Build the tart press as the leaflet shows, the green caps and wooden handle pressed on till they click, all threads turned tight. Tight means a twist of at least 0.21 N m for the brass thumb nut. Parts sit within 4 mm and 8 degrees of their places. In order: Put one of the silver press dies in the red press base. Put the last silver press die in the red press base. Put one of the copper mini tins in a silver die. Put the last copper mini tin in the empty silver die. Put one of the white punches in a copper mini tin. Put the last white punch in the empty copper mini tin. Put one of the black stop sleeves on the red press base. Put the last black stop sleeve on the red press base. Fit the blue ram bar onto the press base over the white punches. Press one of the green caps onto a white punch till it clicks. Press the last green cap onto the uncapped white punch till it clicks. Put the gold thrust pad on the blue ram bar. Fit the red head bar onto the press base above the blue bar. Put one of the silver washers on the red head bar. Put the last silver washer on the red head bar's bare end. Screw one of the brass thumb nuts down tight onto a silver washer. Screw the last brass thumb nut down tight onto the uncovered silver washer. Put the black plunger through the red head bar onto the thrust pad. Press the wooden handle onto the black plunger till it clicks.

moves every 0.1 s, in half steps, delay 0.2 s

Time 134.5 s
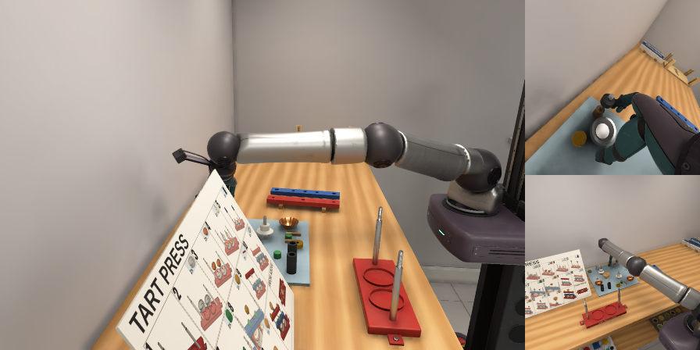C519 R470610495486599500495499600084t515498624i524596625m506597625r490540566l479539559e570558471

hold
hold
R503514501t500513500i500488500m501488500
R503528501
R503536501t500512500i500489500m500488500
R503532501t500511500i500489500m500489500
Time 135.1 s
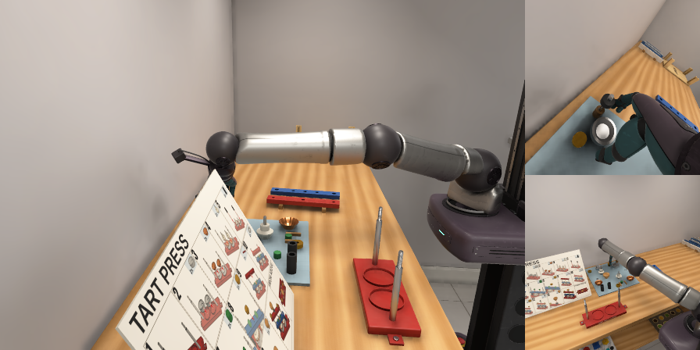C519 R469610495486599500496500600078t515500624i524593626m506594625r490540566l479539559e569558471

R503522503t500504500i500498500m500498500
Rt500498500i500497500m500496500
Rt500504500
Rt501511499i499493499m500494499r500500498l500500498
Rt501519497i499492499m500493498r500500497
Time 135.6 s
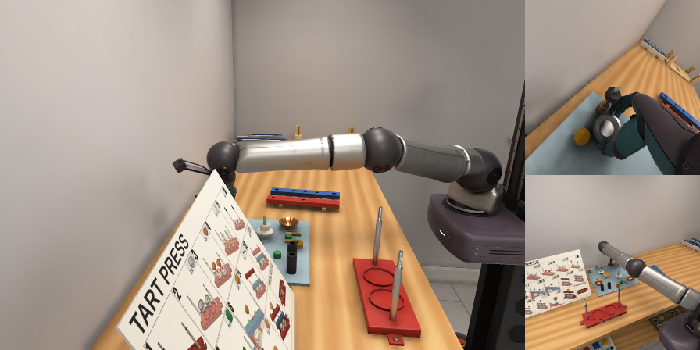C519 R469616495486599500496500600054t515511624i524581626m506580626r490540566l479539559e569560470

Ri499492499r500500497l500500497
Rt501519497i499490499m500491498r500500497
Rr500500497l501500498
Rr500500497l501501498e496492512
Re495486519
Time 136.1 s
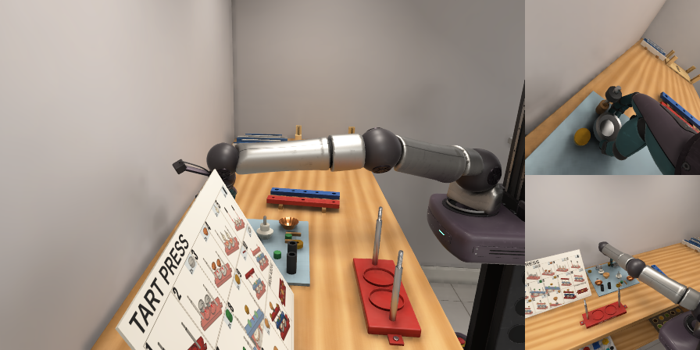C519 R469616495486599500496500600051t515514624i524579625m506579625r490540562l479540556e569560470

Rr500501497l500500498
R503480501e498480522
R504458498l500500498e502476521
R512428493498496501500
R523406482498490501500r499501499l500501498
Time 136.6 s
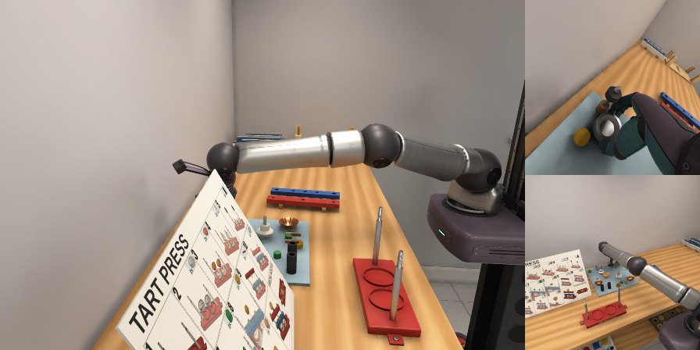C519 R469616495486599500496500600050t515514624i524579625m506579625r491541558l479540553e569558472

R543398463500480500500
R564404446500472500500
R584422431500464500500r500501499l500501499
R597446420500458500500
R605470414500456500500
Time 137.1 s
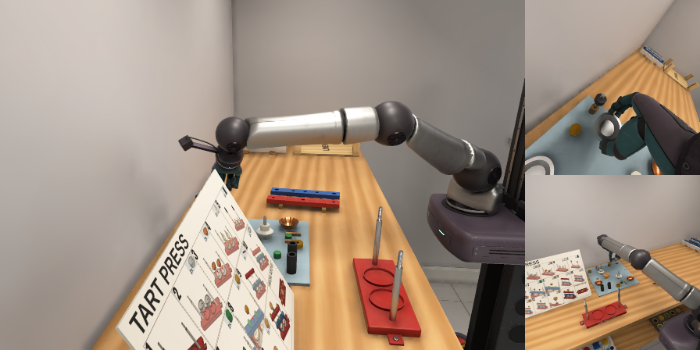C519 R475599490486599498487500599050t515514624i524579625m506579625r490541557l478541551e577543470

R609488408500454500500
R611498407500452500500
R611502407500452500500
R611504407500452500500
R609506408499452498500
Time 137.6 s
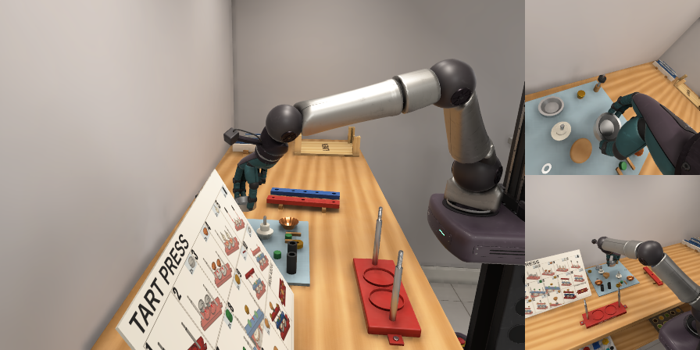C519 R495592472487599494457500590050t515514624i524579625m506579625r490542556l478542551e602521462

R609506406499452498500
R609504406499452498500
R609504406500452500500
R609504408500452500500
R609504408500452500500
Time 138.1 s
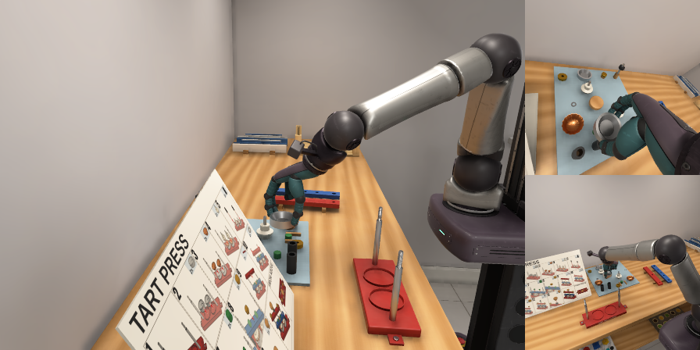C519 R517594452490599490429500571050t515514624i524579625m506579625r490542556l478542551e623509464

R609504408499452498500
R609506406499452498500
R609510406500452500500
R606518409500454500500
R601528414500456500500
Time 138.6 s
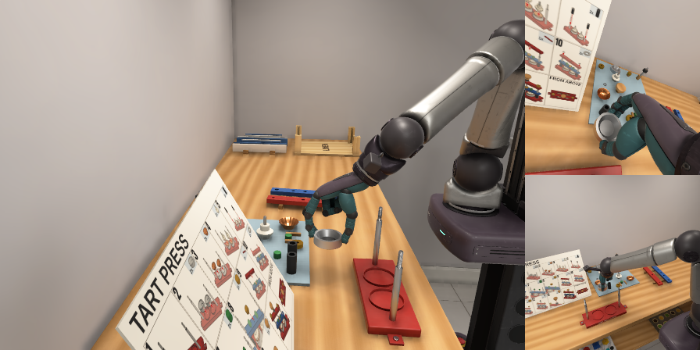C519 R542595430495599487408500540050t515514624i524579625m506579625r490542556l478542551e638503472

R586540426499462498500
R569550442499470498500
R547552461500480500500
R528550478498488501500
R513536490
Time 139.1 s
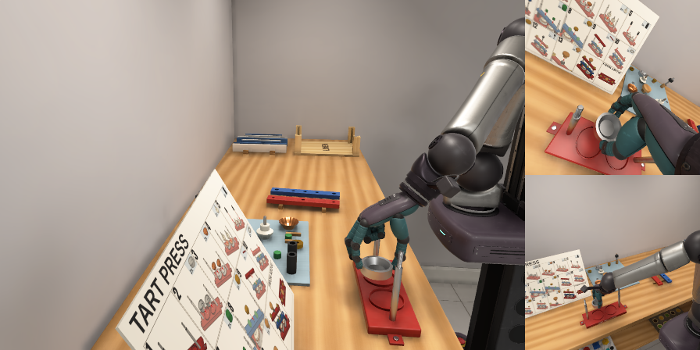C519 R559602415498599487401500515050t515514624i524579625m506579625r490542556l478542551e641502472

hold
hold
hold
hold
R502500504
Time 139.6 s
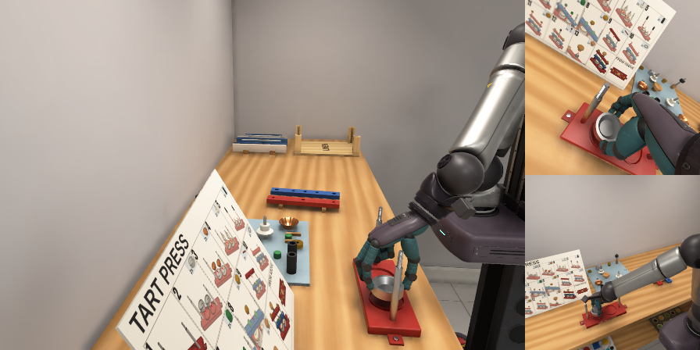C519 R562609412499599486400500510050t515514624i524579625m506579625r490542556l478542551e642504468

R502502506
R503506507
R503510507
R502512506
R502514504
R501512502
R501514502
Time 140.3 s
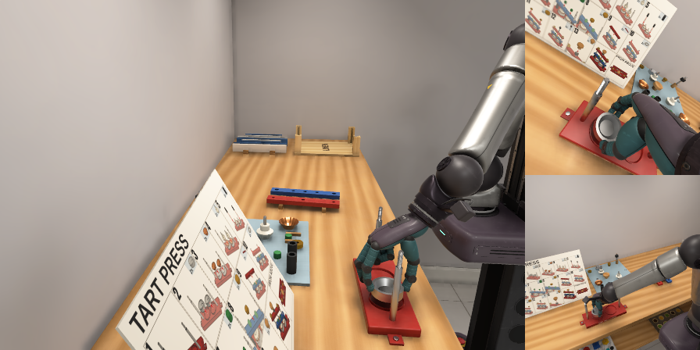C519 R562610413499599486400500510050t515514624i524579625m506579625r490542556l478542551e642504467

R501514502
R501512502
hold
hold
hold
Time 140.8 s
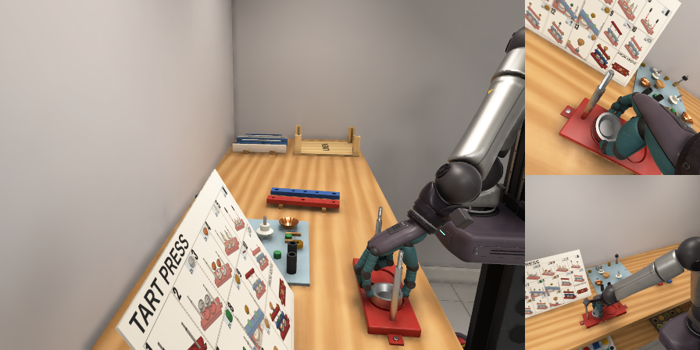C519 R562613413499599486400500510050t515514624i524579625m506579625r490542556l478542551e642505465

hold
hold
R501500502
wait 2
Rt500511499i500494499m500495499
R499498503t500502500i500499500m500499500
R499494503t500498500i500502500m500502500
R501488502t500497500i500504500m500504500
R499472503t500493500i500508500m500508500r500499502l500499501
R495454504500498500500t500483500i500515500m500516500r500497503
R482434514503494501500t500487500m500513500r500499506l500499504
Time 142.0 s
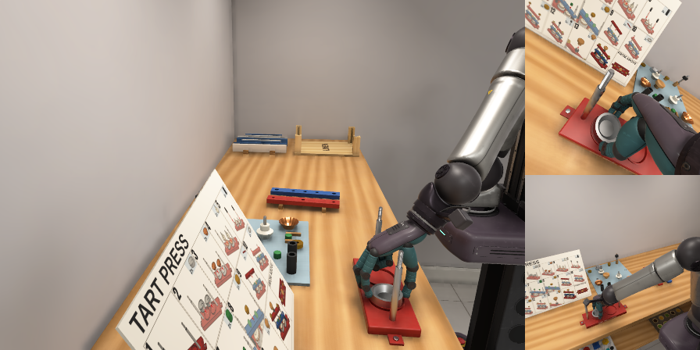C519 R562613413499599486400500510057t515510624i524582625m506582625r490542556l478542551e642505466

R463422526505492502500t500493500r500499504l501497505
R436424545510486503500r500500503l501499506
R415434561512480504500r500500502
R396454573515476505500r500500502l500501503
R385470579515472505500r500500502l500500502
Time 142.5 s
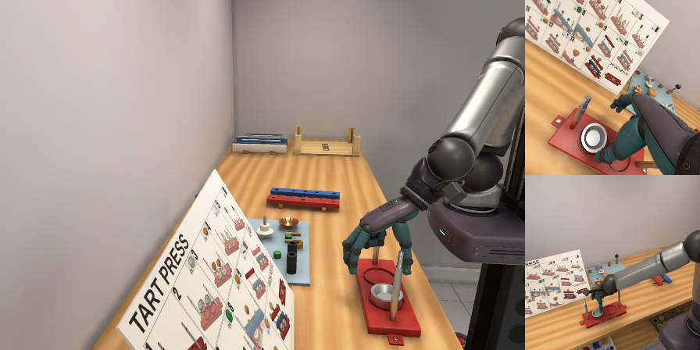C519 R555600418498599489400499504085t515497625i524596625m507596625r490540562l479539557e639501476

R381486583515472505500r500500502
R379494584516472507500r500500502
R379500584516472507500
R381502583516472507500
R379504584516472507500
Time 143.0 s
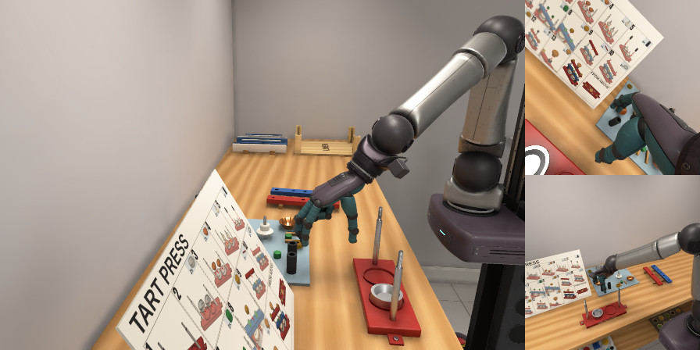C519 R534595432497600498401497487085t515497625i524596625m507596625r490540565l478539560e629501479

R378502582516472507500
R376502578516470507500
R374502573516470507500
R371502565516472507500
R366502559516472507500
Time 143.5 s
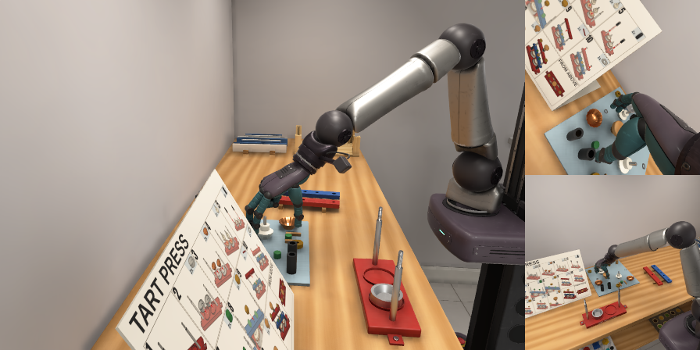C519 R506596450492599510407496465085t515497625i524596625m507596625r490540566l478539560e607507487

R364502547516472507500
R362506537516472507500
R364514527516474507500
R372526520513476505500
R394542515510480504500
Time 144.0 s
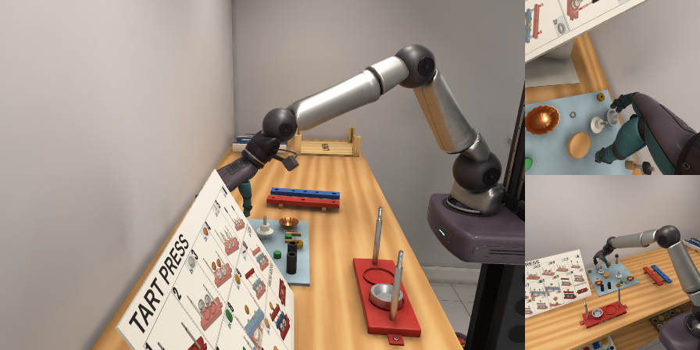C519 R477597460486597519416498446085t515497625i524596625m507596625r490540566l478539560e585522494

R422556510508484503500
R454556508
R476550504
R492532501502498504500
hold
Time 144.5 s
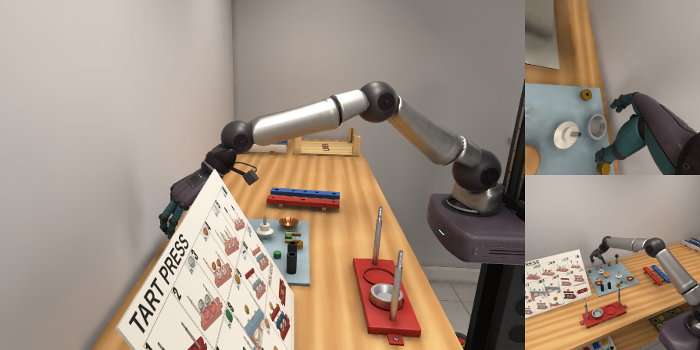C519 R459606463482595523423501437085t515497625i524596625m507596625r490540566l478539560e572538495

hold
hold
hold
hold
hold
R503496501
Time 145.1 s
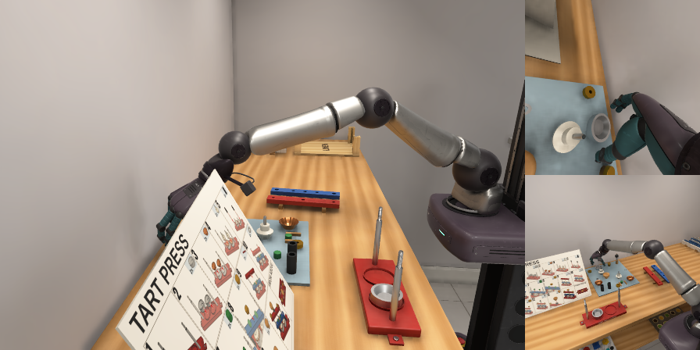C519 R458610462480595524423500436085t515497625i524596625m507596625r490540566l478539560e571540494

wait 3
R504512500t500505500i500494500m500494500
R504526500t500511500i500488500m500488500
R504536500i500488500m500488500
R504534500t500509500i500488500m500488500
R504522500t500510500i500495500m500494500
R503510501t500509500i500495500m500495500
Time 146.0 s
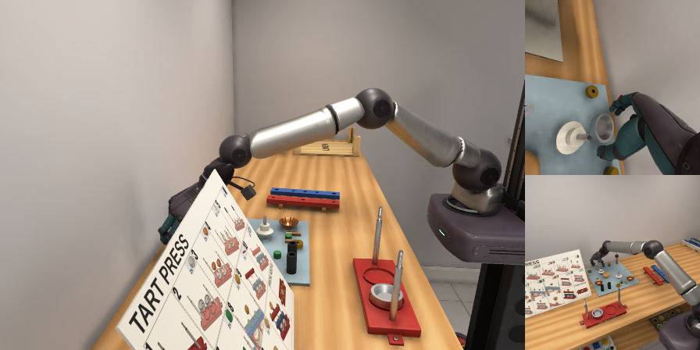C519 R458614462480595524423500436063t515507625i524584625m506584625r490540566l478539560e570542494

Rt500498500i500499500m500499500
Rt501503500i499496500m500495499r500500499l501500499
Rt501510499i499494499m500493498r500500497l501500497
Rt501516498i499492499m500492498
Ri500494499r500500497l501500497
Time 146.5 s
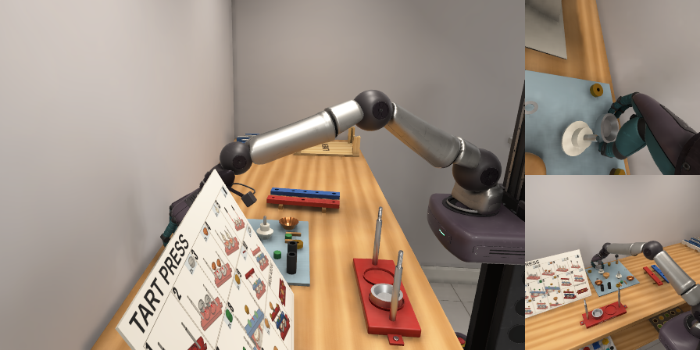C519 R458616462480595524423500436054t515511625i524579625m506579625r490540566l479539559e570542494

Rt501518498i500490499m500490499r500500497l500500498
Rl500500498
Rr500500497l500500498
hold
Rm499490498r500501497l500501498
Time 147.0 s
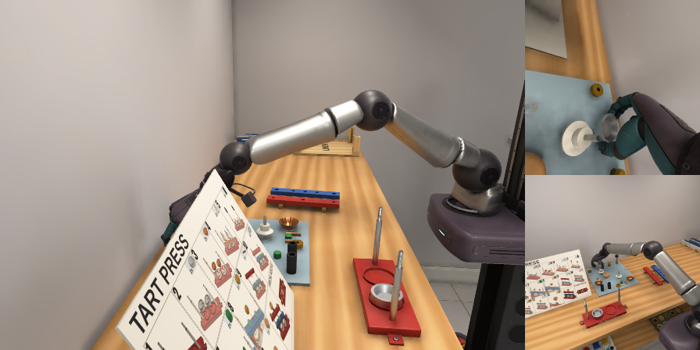C519 R458616462480595524423500436051t515512625i524576625m507578626r490540560l479539554e570542494

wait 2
R503474501r499501499l500501498
R505448502
R513412499500502500500
R524390495500504500500r500502499
R545380488500508500500
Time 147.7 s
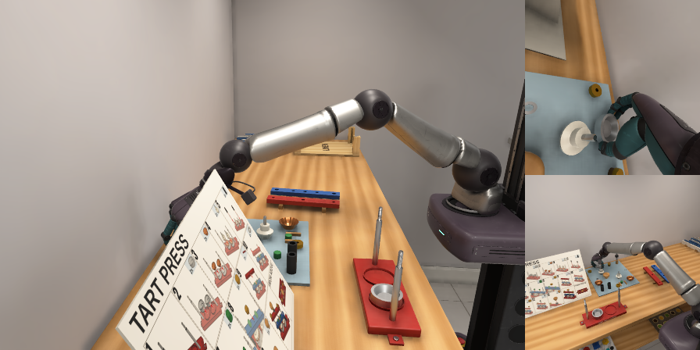C519 R459612462480595524423500436050t515512625i524576625m506577626r490541557l478541551e571539494

R566380482500510500500
R592392476500514500500
R610412468500518500500
R626438466500522500500
R636458462499524498500
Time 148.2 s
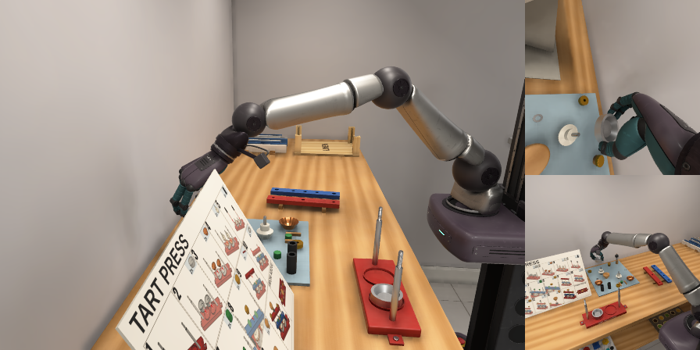C519 R468591459481595525420500440050t515512625i524576625m506577626r490543556l478541551e581526492

R640474462499524498500t500518498
R642482462499524498500
R643486459500524500500
R643488459500524500500
R643488459500524500500
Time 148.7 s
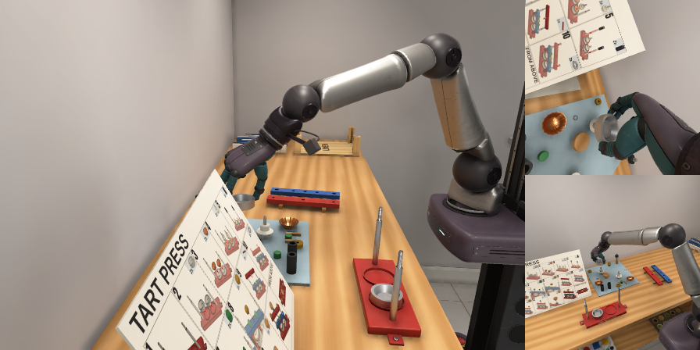C519 R495582451486595527411500454050t515512625i524576625m506577626r490543556l478541551e605509485

R643488459500524500500
R643488459502524499500
R643490459502524499500
R643496459501524497500
R641506460499524498500
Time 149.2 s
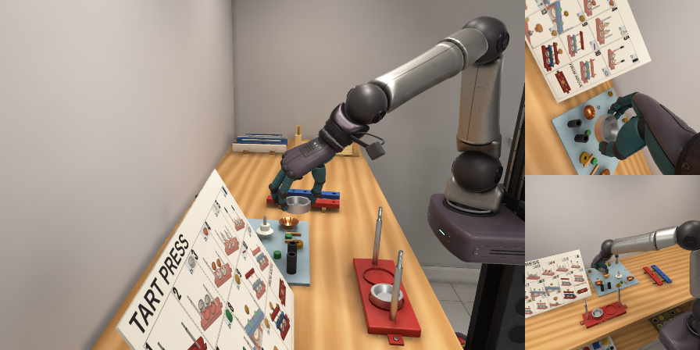C519 R527580441491595529404499471050t515512625i524576625m506577626r490543556l478541551e629500484

R636528462500522500500
R626554464500522500500
R605582470502518499500
R580602478502514499500
R553606487
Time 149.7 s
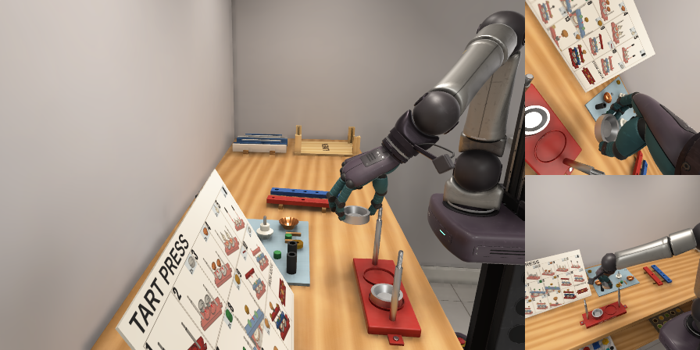C519 R552584434495595530401499485050t515512625i524576625m506577626r490543556l478541551e636498486

R532600493499504498500
R516580498
R508562499
R504536500
hold
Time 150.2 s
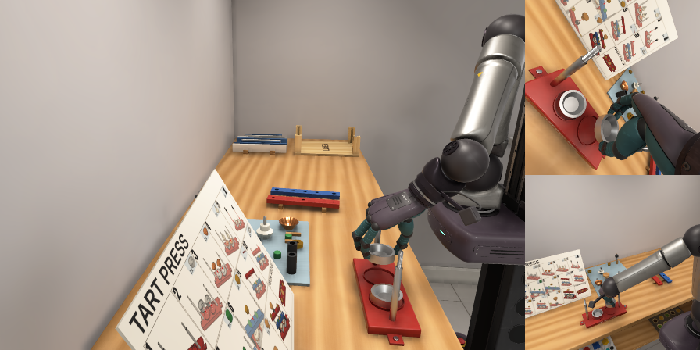C519 R564605431498595531400500491050t515512625i524576625m506577626r490543556l478541551e635502476

R501504502
hold
hold
R501498502
hold
hold
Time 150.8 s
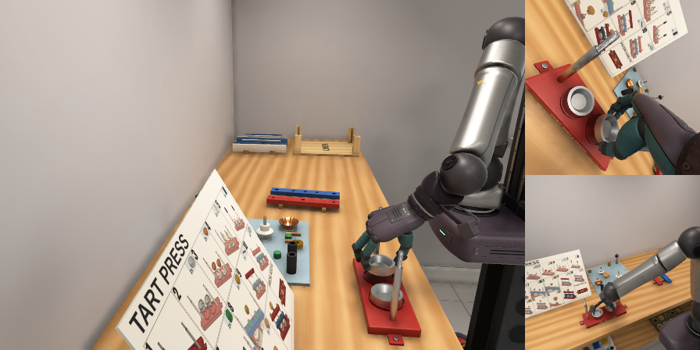C519 R564609431498595531400500491050t515512625i524576625m506577626r490543556l478541551e634502475

hold
R501498502
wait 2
R501502502
R500506500
R502510499
R502512499
R503512501
R501514502
R501514502
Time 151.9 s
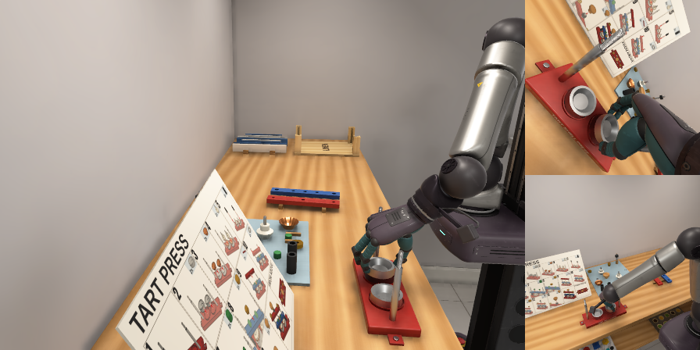C519 R564611430498595531400500491050t515512625i524576625m506577626r490543556l478541551e633503473

R501514502
R501512502
hold
Rt500518497i498491498m501490497
hold
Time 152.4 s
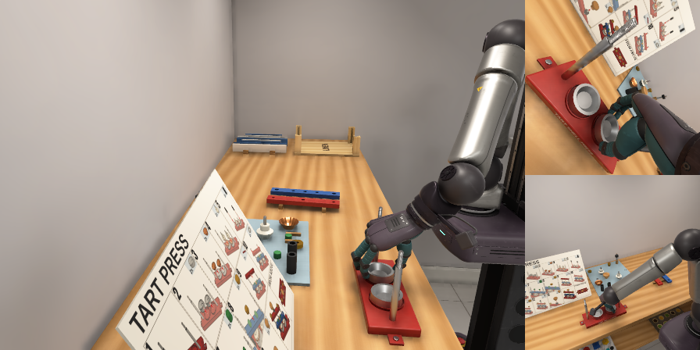C519 R564614430498595531400501491050t515512625i524576625m506577626r490543556l478541551e633503472

hold
Rt500510499i499496499m500496499
R503496501t500501500i500501500m499500500
R503494501t500498500i500503500m499503500
R501488502t500496500i500504500m500504500
R499476503t500491500i500513500m500512500r500499502l500499501
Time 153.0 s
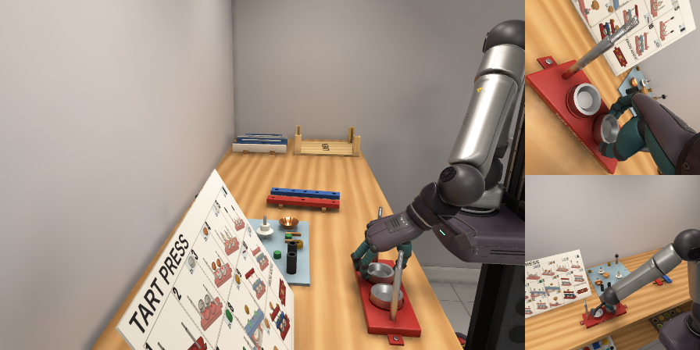C519 R564614430498595531400500491053t514510624i524577625m506578625r490543556l478541551e633504471

R493460503498502501500t501490500i500514500m500513500r500498504l501497503
R478444505496506502500t501495500i500510500r500499503l501498505
R459436510494512500500t500499500r500499506
R429442516490520502500m500501500
R403452522486526503500r500499505l500500502
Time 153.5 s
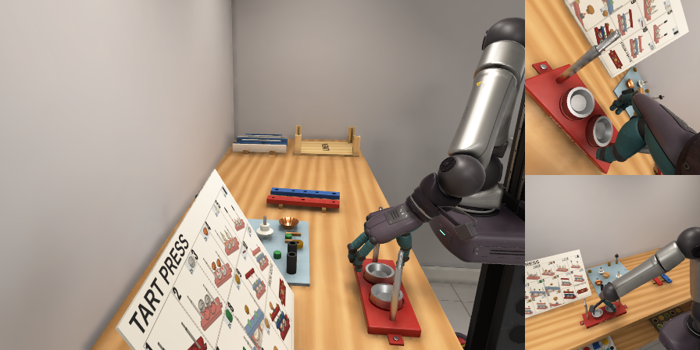C519 R562608431498595530400500492077t515500624i524591625m506592625r490541559l479539554e634502474

R381468527483532505500r500500502
R371480529481534506500r500500502l500500502
R369488529480534504500
R368492530480534504500l501500502
R368494530481536506500
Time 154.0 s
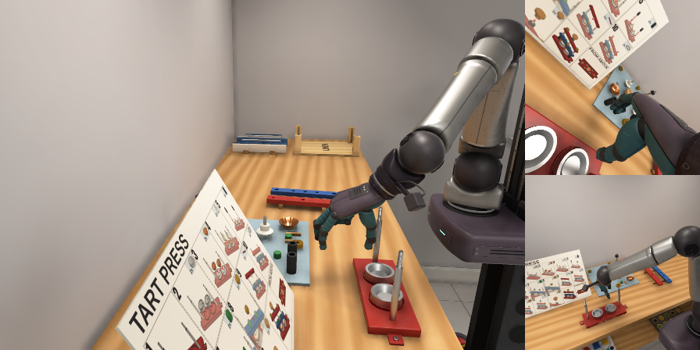C519 R543599434501598521401498511077t515501624i524592625m506593625r490540565l478539557e628503474

R369498529481536506500l500500501
R377508526481534506500
R388522526483530505500
R411538521486524503500
R437550515491518504500
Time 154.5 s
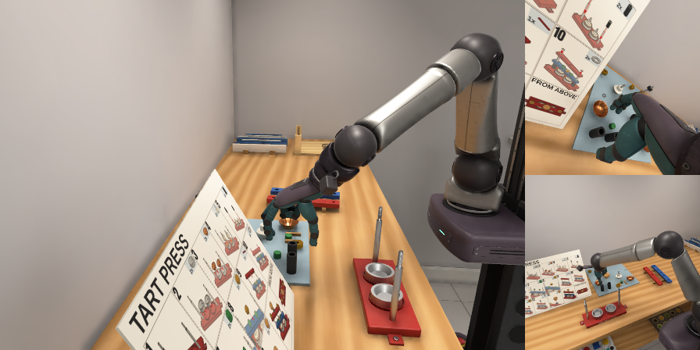C519 R516599439502600507406499535077t515501624i524592625m506593625r490540566l479539559e613511468

R465552510
R483544505497506503500
R493528505
R499514503
hold
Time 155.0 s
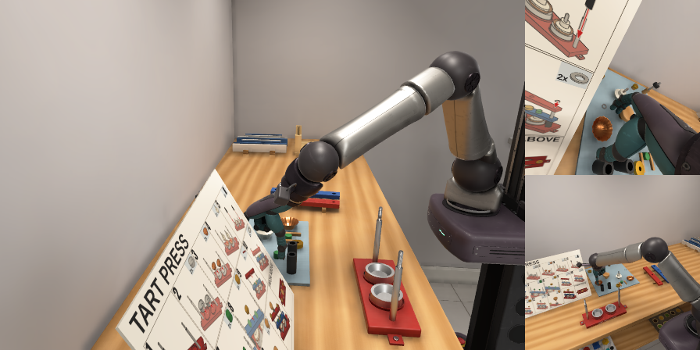C519 R503608441500600501411500546077t515501624i524592625m506593625r490540566l478539559e602519464

hold
hold
R502514504t500506500i500493500m500494500
R502528504t500512500i500487500m500488500
R502536504t500511500i500487500m500488500
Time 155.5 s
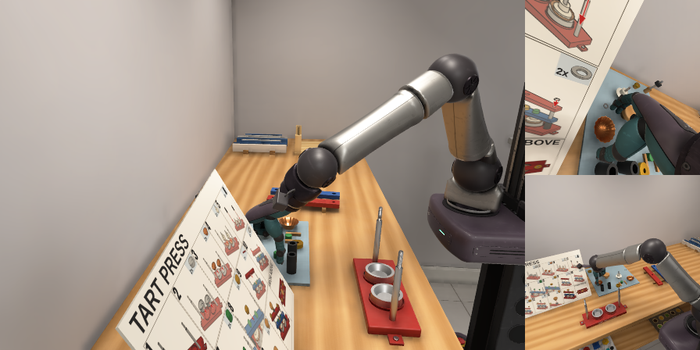C519 R502611442500600500412500547074t515502624i524590625m506591625r490540566l478539559e601520464

R503532503t500511500i500488500m500488500
R503520501t500510500i500495500m500489500
Rt500509500i500495500m500495500
Rt500498500i500496500m500499500
Rt500502499m500497499
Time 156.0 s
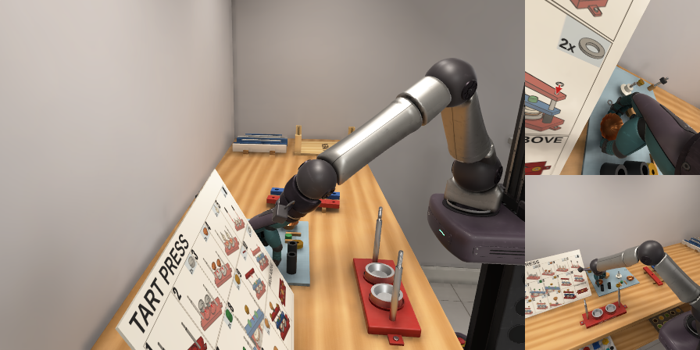C519 R502617442500600500412500547043t515517625i524575625m506574626r490540566l478539559e600522462

Rt501507499i500495500m500494499r500500497l501501498
Rt500502500i500499500m500499500r499500500l501500500
R503488501t500502500i500501500m500500501r500500501
R504468500500498500500t500502500i499500500m500499500r500500501l500500501
R516444496498496501500t500507499i500497499m500496499r500500498l500501498
